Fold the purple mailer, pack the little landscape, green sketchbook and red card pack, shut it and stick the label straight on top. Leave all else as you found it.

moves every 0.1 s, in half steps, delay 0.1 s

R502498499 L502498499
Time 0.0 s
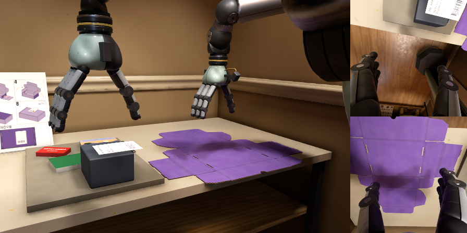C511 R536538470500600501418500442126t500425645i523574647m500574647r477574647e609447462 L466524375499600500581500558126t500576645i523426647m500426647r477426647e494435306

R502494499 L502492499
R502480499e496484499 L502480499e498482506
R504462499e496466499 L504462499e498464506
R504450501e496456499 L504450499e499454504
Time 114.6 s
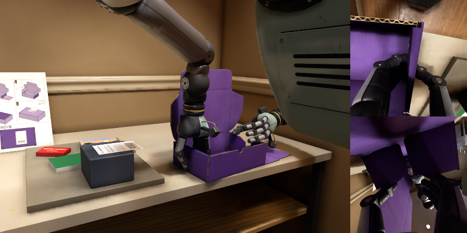C511 R560558473417520447549479415052t500466645i523536647m500535647r477535646e630496433 L514571438497600504418500443007t500515645i523490647m500491647r477491648e475465383

R489510472497504497500 L485500481500502500500t500471482i500517492m500516492r500517491
R487510459496506499500 L477498471500506500500
R485510450496506499500 L471498463500506500500t500473484m500516493r500517492
R483510443497508497500 L468498460500506500500
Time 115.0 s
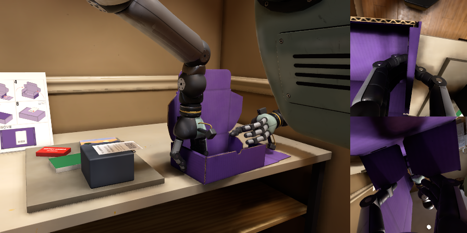C511 R557558467416520450546479414053t500465645i523535647m500535647r477535646e637495432 L511571434498600505417501445003t500512643i523491646m500491646r477492646e471465381

R481510443497508497500 L468498460499508502500
R482510445497506497500 L470498460499508502500
R487510452496506499500 L474498468500506500500
R488510461496506499500 L479500473498504499500e479490486
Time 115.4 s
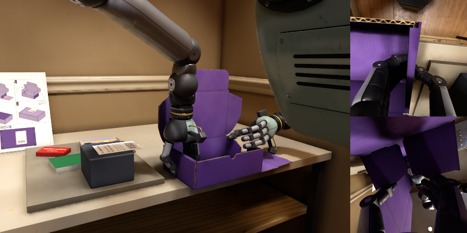C511 R553557457414520454542479412053t500465645i523535647m500535647r477535646e649498427 L504571426497600505414500449003t500512644i523491646m500491646r477492646e463463376

R493510473 L487500482
hold
R500510492 L497498497
hold
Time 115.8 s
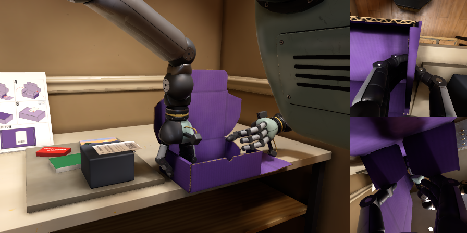C511 R551557454413520456540479411053t500465645i523535647m500535647r477535646e653500424 L502571423498600505413500450003t500512644i523491646m500491646r477492646e459462374

hold
Lt500476486i500515493m500515493r500516493
Lt500488495i500507497m500507497r500507497
Lt500501500i500500501m500500501r500500501
Li500499500m500499500r500499500
hold
Lt500500499i500500499m500500499r500500499
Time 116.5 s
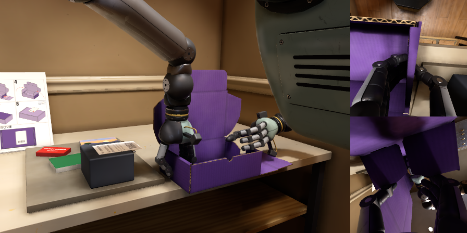C511 R551557453413520456540479411053t500464645i523535647m500535647r477535646e653500424 L502571423498600504413500450007t500514644i523489647m500490647r477490647e459462374

Lt500502499i500499499m500499499r500499499
Lt500506500i500494499m500494499r500494499
Lt500511501i500488500m500488500r500487499
Lt500513501i500486500m500485500r500485500
Lt500514501i500487500m500487500r500486500
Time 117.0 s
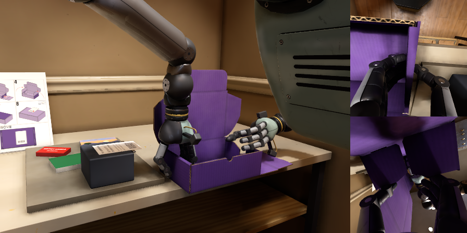C511 R551557453413520456540479411053t500464645i523535647m500535647r477535646e653500424 L502571423497600504413500450017t500519644i523484646m500484646r477484646e460462374

Lt500509500i500492500m500492500
Lt500508501r500496500
Lt500508501
Lt500509501
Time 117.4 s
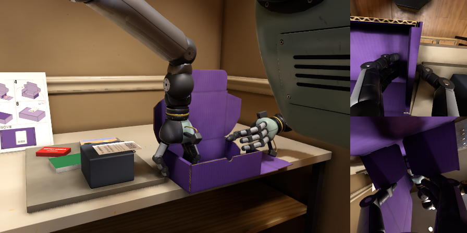C511 R551557453413520456540479411053t500464645i523535647m500535647r477535646e653500424 L503571423498600504413500450038t500527644i523471646m500472646r477471646e460462374

Lt500510501
L497498497
R502504492t500498500i500501500m500501500 L497496497t500510501
R502496492t500497500i500502500m500502500r500502500 L497496497t500510501
R502484494t500497500i500503500r500503500 L500496492498500501500t500510502
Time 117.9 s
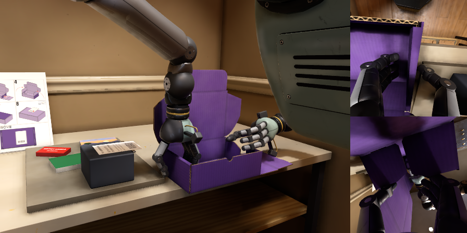C511 R552557453413520456540478411054t500464645i523535647m500536647r477535646e653500424 L503570424498600504413500450041t500530644i523471646m500472646r477471646e460461374

R503474497t500501500i500499500m500499500r500499500 L506498485495500505500
R510466501511502482500t500505500i500495500m500495500r500495500 L512500481493500504500t500509502
R521466506529502458500r500495500 L514500479493500504500t500506501
R531470509539500445500t500505500i500495500m500495500r500495500 L516500480493498504500t500502500
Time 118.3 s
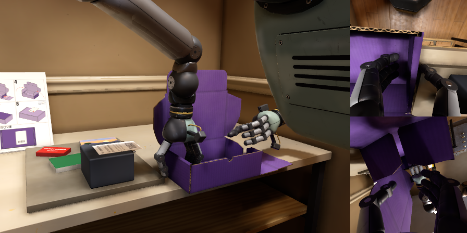C511 R553552454415531458537479409052t500464645i523534647m500534647r477534647e657496423 L504570421495600500413496450049t500538646i523471646m500472646r477471646e462461375

R535480510542500441500t500509499i500495499m500495499r500496500 L516500482493498504500t500496499
R538488511542500439500t500501500i500499500m500499500r500499500 L512504489495500503500t500493499
R540492512540500439500i500499500m500499500r500499500 L507512496498500501500t500493499
R538492511540502441500t500498500 L504516499498500499500
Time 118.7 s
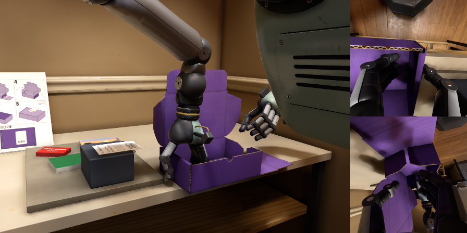C511 R562550457438574475530493405043t500470645i523530647m500530647r477531647e662479424 L507571418493600496414491450046t500535645i523471646m500472646r477471646e466462378

R537494509540502441500 L504516499t500497500
R536494506540500439500 L504516499
R534498504540502441500e435450531 L505518497498500499500r500499501
R549510497543518452500e462446516 L503520497i500498501
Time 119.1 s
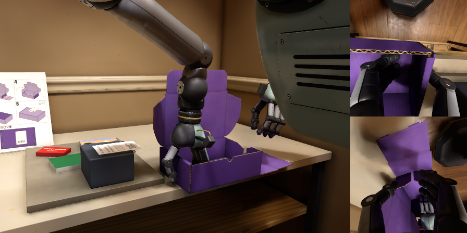C511 R572549460476597502530509405044t500468645i523530647m500530647r477530647e656470428 L509573419493600495414492450040t500531645i523473645m500474645r477474645e467464379

R570526489548536472500e497460497 Lm500496502r500495502
R579546471548544485500e505486495 Li500495502m500494503r500494503
R577560456547546488500e478502510 Li500494502m500493503r500493503
R550546464533532493500e464502517 Li500493503m500492503r500492504
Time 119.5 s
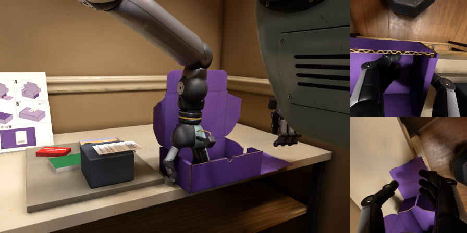C511 R588556456501593538508538408044t500468645i523530647m500530647r477530647e654462428 L509573419494600496414492450038t500531645i523475645m500476645r477476645e467464379

R515518485e474498511 Li500492503m500491503r500491504
Li500491503m500490503r500490504
Lm500490503r500489503
Li500491502m500489503r500489503
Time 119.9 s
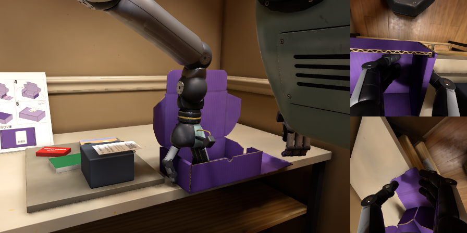C511 R592561453507588547500547412044t500468645i523530647m500530647r477530647e649462431 L509573419494600496414493450039t500531645i523474646m500474646r477474646e467464379

Li500490502r500488503
Lm500488503
R498500501 Li500490502r500487503
Li500490502m500487502
R499500502 Li500489502r500486503
Lm500486502
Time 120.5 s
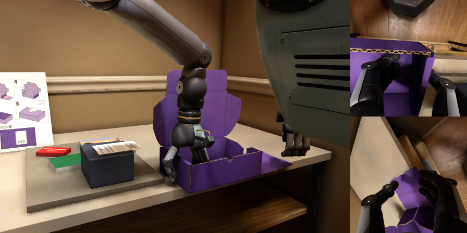C511 R592561454507588547500547412044t500468645i523530647m500530647r477530647e649462431 L509573419494600496414493450040t500531645i523472646m500473646r477473646e467464379

Lr500486503
R511504499506502500500 Lr500486503
R545520494521510500500 Li500489502m500486502r500485503
R567542490529516500500
R550566492527514501500
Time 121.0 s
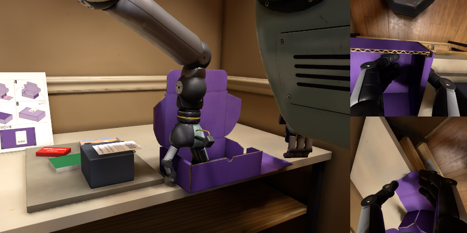C511 R596563453509585552498553415044t500468645i523530647m500530647r477530647e650464430 L508573419494600496414493450042t500531645i523471646m500472646r477472646e467464379

R518576501518510501500 Lr500485503
R484550533e465526515 L505522497496500501500m500487503
R469508551502500499500
R479460536 Lr500484503
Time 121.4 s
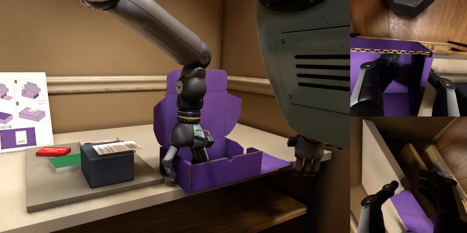C511 R601576456512577563491564424044t500468645i523530647m500530647r477530647e645473433 L508573419494600496414493450043t500531645i523471647m500471646r477472646e467464379

R490428514499498502500
R488414505496492507500 L505522497
R485416502490494514500 Lr500484503
R485432496481516530500r500498500 Li500493501m500489502
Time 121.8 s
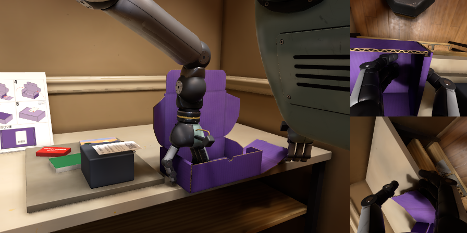C511 R597563460509578562492563423044t500468645i523530647m500530647r477531647e650466431 L509573419495600496414493449044t500531645i523468647m500470647r477470647e466464378

R484446489472538540500i500501500m500501500r500498500e553470467 Li500495501
R479456486467546543500 Li500497501m500491502
R468460482466544540500t500497501i500503500m500503500r500500499 Li500499501m500492501r500489502
R454466480465538536500 Li500500501m500493501
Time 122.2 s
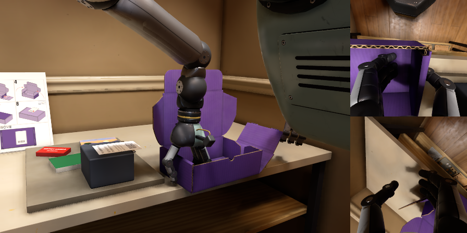C511 R594551458499589547462543418045t500468645i523530647m500530647r477532647e661460424 L509572419495600497414494449046t500531645i523465647m500468647r477468647e466464378

R443474482464532531500t500497500 Li500502500m500494501r500490502
R435480486465530529500t500497500i500503500m500503500r500501500 Li500503500m500495501
R434486491464528525500m500502500r500502501 Li500505500m500496501r500491502
R434492504465526519500 Li500506500m500498501
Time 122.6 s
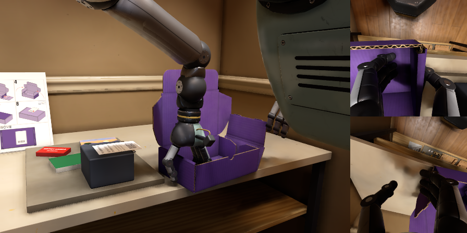C511 R583546454486596524435509425050t500465645i523533647m500533647r477533646e662459423 L509572420495600497414494449047t500531645i523464647m500466647r477468647e466464378

R436500513467528513500r500502500e451496527 Li500507500m500499501r500492502
R439510516466534509500e439496530 Li500508500m500500501r500492502
R449514517469534506500e449508527 Li500508500m500501501r500492502
R473508509482522503500e471510515 Li500508499m500502501r500493502
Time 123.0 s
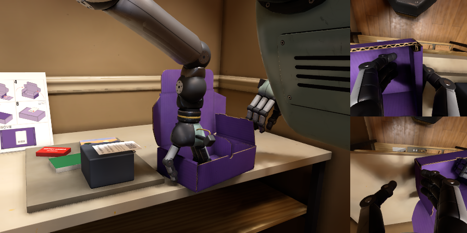C511 R570546456478598504421484441052t500464645i523534647m500534647r477535647e652458429 L509573420495600497414494449047t500531645i523467647m500466647r477469647e466464378

Lm500503501
Rr500499500 Li500501499m500503501r500493502
Li500497500m500504501r500493502
Lr500494501
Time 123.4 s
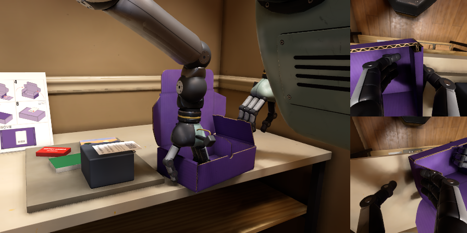C511 R566547457477597498416479451052t500464645i523533647m500534647r477535646e649459431 L509573420495600497414494449046t500531645i523475646m500467647r477470647e466464378

Lm500505500
R497500497i500502500 Lm500506500
Lm500506500
Lm500507501r500494502
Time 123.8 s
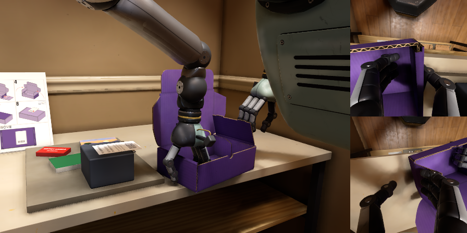C511 R566547457477597498416479451052t500464645i523533647m500534647r477534646e649459431 L509573420495600497414494449046t500531645i523472647m500468647r477470647e466464378

Ri500503500 Li500499500
Lm500508501
hold
R492500506500494500500 L496524484m500509500
R484500518500488500500i500503499 Lm500509500
R480500527500486500500 L494526484m500509500
